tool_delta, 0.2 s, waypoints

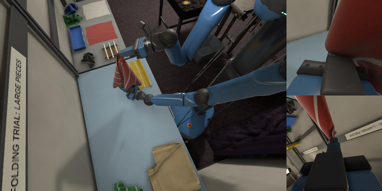R -118 502 443, -94 34 -3, -8 -29 -95, 3. L -182 842 438, -85 17 50, 51 0 86, 3. Base. Camera 1826, -4 91 41, 100 4 0

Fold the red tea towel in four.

R500500500500500500499 L500500500500500500497 B500500500
